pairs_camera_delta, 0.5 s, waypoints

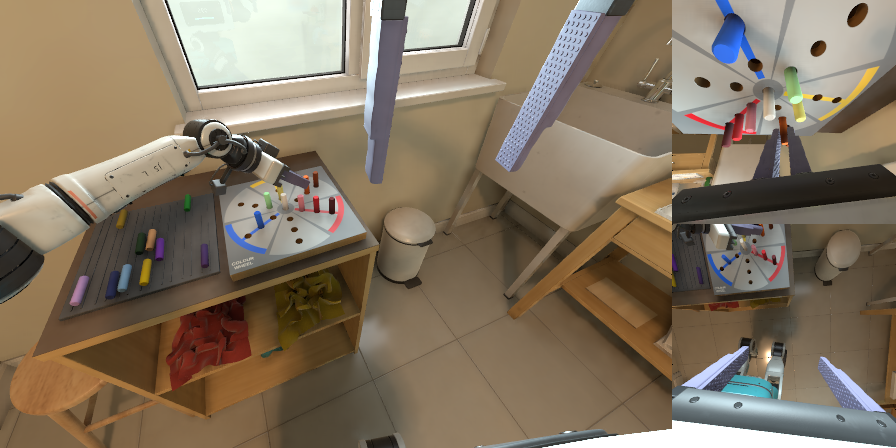R 105 -61 237, 0 70 71, 99 -10 10, 128. L -91 -111 647, 50 14 85, -71 -50 50, 13. Base. Camera 449, 0 -70 -71

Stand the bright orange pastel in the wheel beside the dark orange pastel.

R: position x=+0 y=+0 z=+0 | L: position x=+0 y=+6 z=+6 rotation rx=+0.0 ry=+0.0 rz=+0.1 grip=+11 | base forward=+0 left=+0 turn_left=+0.0
